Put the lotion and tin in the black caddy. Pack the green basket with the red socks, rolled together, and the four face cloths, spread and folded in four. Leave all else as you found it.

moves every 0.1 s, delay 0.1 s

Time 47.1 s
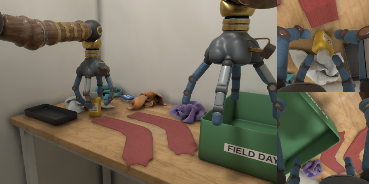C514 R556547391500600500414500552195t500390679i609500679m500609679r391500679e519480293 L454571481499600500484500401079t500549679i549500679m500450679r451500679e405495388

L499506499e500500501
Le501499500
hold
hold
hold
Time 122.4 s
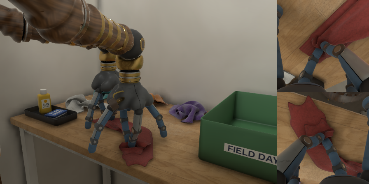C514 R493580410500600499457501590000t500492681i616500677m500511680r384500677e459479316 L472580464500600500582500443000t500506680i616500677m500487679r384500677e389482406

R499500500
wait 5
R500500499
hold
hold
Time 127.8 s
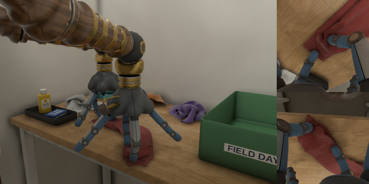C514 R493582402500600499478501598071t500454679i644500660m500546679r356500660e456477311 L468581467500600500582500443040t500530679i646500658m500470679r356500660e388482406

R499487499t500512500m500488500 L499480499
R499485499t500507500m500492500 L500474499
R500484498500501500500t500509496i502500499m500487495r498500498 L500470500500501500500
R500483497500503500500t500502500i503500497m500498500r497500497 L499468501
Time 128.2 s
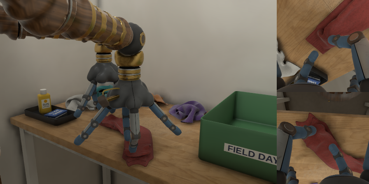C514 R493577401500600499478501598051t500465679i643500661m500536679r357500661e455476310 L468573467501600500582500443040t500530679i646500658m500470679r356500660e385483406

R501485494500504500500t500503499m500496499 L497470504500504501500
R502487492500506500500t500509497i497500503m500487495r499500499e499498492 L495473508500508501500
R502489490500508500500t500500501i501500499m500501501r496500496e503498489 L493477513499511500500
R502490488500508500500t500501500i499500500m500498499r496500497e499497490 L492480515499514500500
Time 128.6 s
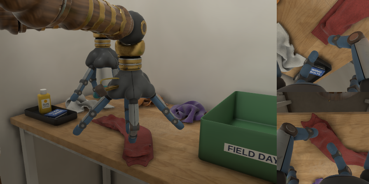C514 R494569399500600500486500599032t500473676i644500660m500525675r359500662e453475307 L466558470501600500576500435040t500530679i646500658m500470679r356500660e383483406

R502490488500509500500t500494503i503500497m500508504r495500496e494496493 L491481516500515501500
R503490488500509500500r495500496 L491481516501515501500
R502492489500508500500 L492482515500514500500
R502492490500507500500 L493484513500512500500
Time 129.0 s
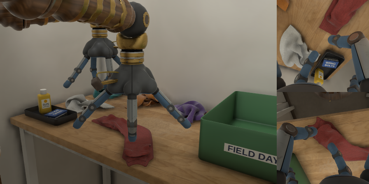C514 R495565394500600500500500600044t500468679i646500657m500531678r355500658e451473303 L462550477500600500559500419040t500530679i646500658m500470679r356500660e385483407

R501494492499505500500 L494487510500509500500
R501496494499504500500 L496491507500506501500
L498495503
R500499499 L499498500500501500500
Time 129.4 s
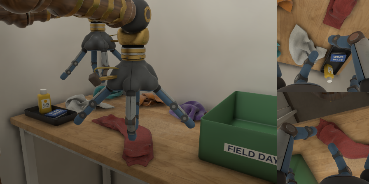C514 R496563391499600499507501600045t500468679i646500657m500532679r354500657e448472301 L460545481500600500549499413040t500530679i646500658m500470679r356500660e387483407

hold
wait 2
L500500499
R500501500501500500500t500505500m500495500
R500503500
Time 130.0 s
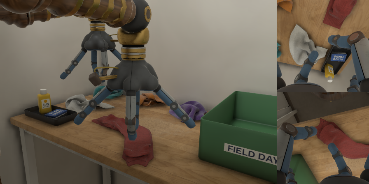C514 R496563391500600499507501600045t500468679i646500657m500532679r354500657e448472301 L460545481500600499548499412040t500530679i646500658m500470679r356500660e388483407

R500506500502500499500t500505500m500495500
R500508500503499499500t500502499i499500501m500497499
R501510501504499500500t500508496i495500504m500488494r504500504
R501512502504499500500t500502499i500500501m500497499r501500500
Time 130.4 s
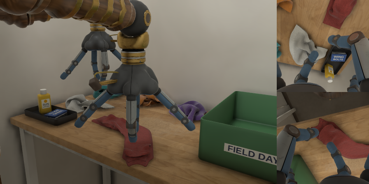C514 R496565391500600502507498600034t500473679i646500657m500527679r354500657e448471300 L460545481500600499548499412040t500530679i646500658m500470679r356500660e388483407

R501513501504499500500t500506497i497500503m500491496r503500503
R501512501505499499500t500509495i494500505m500487493r507500505
R501512502505499499500t500512494i492500506m500483491r508500506
R501513501504499500500t500494504i504500497m500509505r497500497
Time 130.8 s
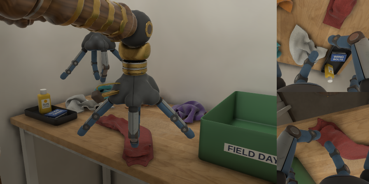C514 R497570393500600507505493600020t500479676i644500660m500519675r356500659e448471300 L460545481500600499548499412040t500530679i646500658m500470679r356500660e388483407

R501512501503500500500t500492505i506500495m500510506r491500492
R500512500502500500500t500490506i506500495m500515508r493500494
R500512500i502500498r495500496
R499511500i504500496
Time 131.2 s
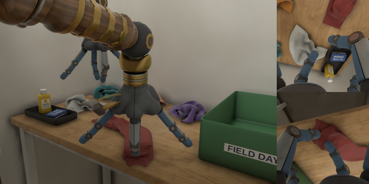C514 R498576394500599512504488599021t500478677i644500660m500519676r361500663e449471300 L460545481500600499548499412040t500530679i646500658m500470679r356500660e388483407

R500509500501500499500
R499507499r495500496
R499504499i504500496
hold
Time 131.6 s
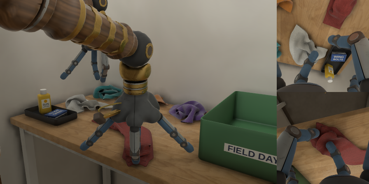C514 R498581394501599513504487599030t500475679i643500660m500525679r356500660e450472300 L460545481500600499548499412040t500530679i646500658m500470679r356500660e388483407

hold
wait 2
R500500500t500505500i503500497m500495500
R500500501
R499500502t500505500m500495500
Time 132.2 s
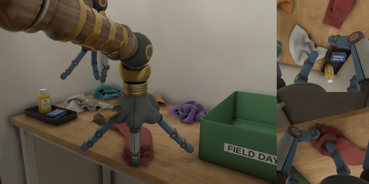C514 R498582394501599513504486599025t500478679i642500661m500523679r356500659e450472301 L460545481500600499548499412040t500530679i646500658m500470679r356500660e388483407

R499500503t500505500m500495500
R500500503t500505500m500495500
R500500502t500505500m500495500
R499500502t500505500m500494500
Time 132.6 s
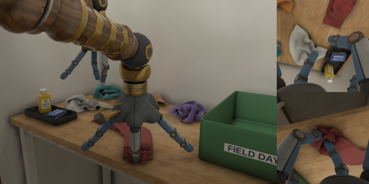C514 R498582395501599513504487599013t500485679i642500661m500517679r356500659e450473302 L460545481500600499548499412040t500530679i646500658m500470679r356500660e388483407

R499500502t500505500m500494500
R500500502t500505500m500494500
R500501502t500506499m500493499
Rt500506500m500492501
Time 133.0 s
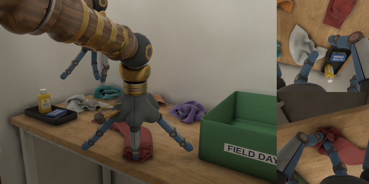C514 R498582396501599513504486599003t500489679i642500661m500512680r356500659e451473302 L460545481500600499548499412040t500530679i646500658m500470679r356500660e388483407

Rt500502499
R500501500t500513493i502500498m500483489r500500499
Rt500524485i499500501m500469479r503500503
Rt500530481i495500504m500461471r507500505
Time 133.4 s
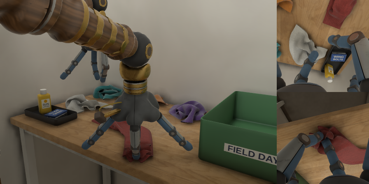C514 R498582397501599514504486599000t500490681i641500662m500509682r358500661e451473302 L460545481500600499548499412040t500530679i646500658m500470679r356500660e388483407

Ri493500505r507500506
Ri492500506r508500506
Ri492500505r508500505
Ri492500505r507500505
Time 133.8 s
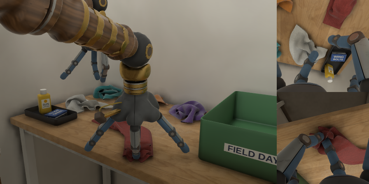C514 R498582397501599514504486599000t500490681i633500668m500509682r367500668e451473302 L460545481500600499548499412040t500530679i646500658m500470679r356500660e388483407

Rr506500504
Ri493500504r506500504
Rr502500501
Ri495500503r501500500
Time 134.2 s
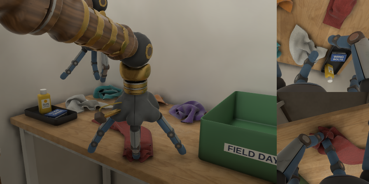C514 R498582397501599514504486599000t500490681i624500673m500509682r375500673e451473302 L460545481500600499548499412040t500530679i646500658m500470679r356500660e388483407

Ri496500502
Rr503500501
Rr505500502
Ri499500500r505500503
Ri498500500r505500502
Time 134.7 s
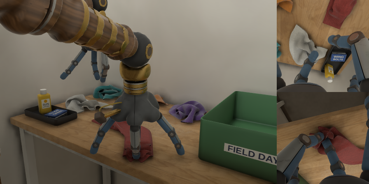C514 R498582397501599514504486599000t500490681i619500676m500509682r379500675e451473302 L460545481500600499548499412040t500530679i646500658m500470679r356500660e388483407

Rr504500502
Ri497500501
Rr502500501
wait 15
R500500500499500500500
R500498501
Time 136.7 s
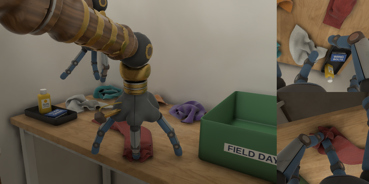C514 R498582397501599514504486599000t500490681i615500677m500509682r384500677e451473302 L460545481500600499548499412040t500530679i646500658m500470679r356500660e388483407

R500495502498500500500
R500492502496500500500
R500490502496500500500
R499489502496500501500
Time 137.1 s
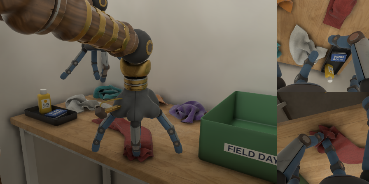C514 R498580398501599510504490599000t500490681i615500677m500509682r384500677e452474304 L460545481500600499548499412040t500530679i646500658m500470679r356500660e388483407

R499490504495500501500
R500491505495500500500
R500493505495500500500
R499494506495500500500
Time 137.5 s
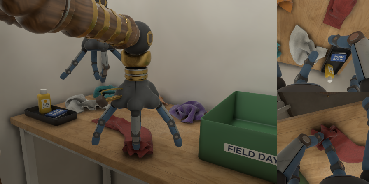C514 R498576399500600504504496600000t500490681i615500677m500509682r384500677e454475307 L460545481500600500548499412040t500530679i646500658m500470679r356500660e388483407

R500494506495500500500
R500493506494500501500
R500493507494500501500
R500494506495500500500
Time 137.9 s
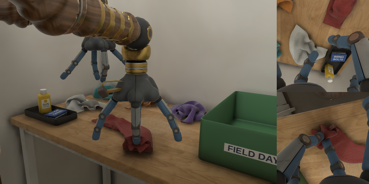C514 R498572402500600495504505600000t500490681i615500677m500509682r384500677e458478312 L460545481500600500548499412040t500530679i646500658m500470679r356500660e388483407

R500495505496500500500
R499495504496500501500
R500496504496500500500
R500497502497500500500
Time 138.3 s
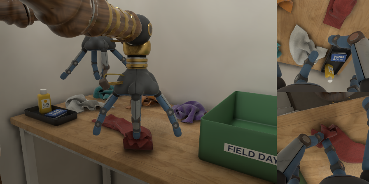C514 R498570405499599488504512599000t500490681i615500677m500509682r384500677e461480317 L460545481500600500548499412040t500530679i646500658m500470679r356500660e388483407

R500498501
hold
hold
hold
